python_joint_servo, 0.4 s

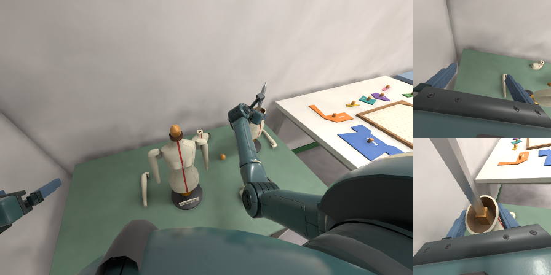R joints 31 -1 17 73 122 59 58, 600 -475 946, 42 -79 -45, -90 -44 -6, 63. L joints -9 31 13 136 -149 71 10, 442 314 1027, 82 -8 -57, -9 -100 1, 110. Torso joints 471. Base. Head -21 45. Camera 105 -29 1402, 66 -25 -71, -36 -93 0
right.servo_j([0.545, -0.018, 0.300, 1.280, 2.133, 1.036, 1.008])
right.gripper.move(0.063)
left.servo_j([-0.163, 0.535, 0.230, 2.381, -2.604, 1.241, 0.181])
left.gripper.move(0.110)
torso.move(0.471)
base.move(0.000, 0.000, 0.000)
head.move(-0.366, 0.784)

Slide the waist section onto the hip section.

right.servo_j([0.554, -0.019, 0.303, 1.258, 2.125, 1.035, 1.029])
right.gripper.move(0.054)
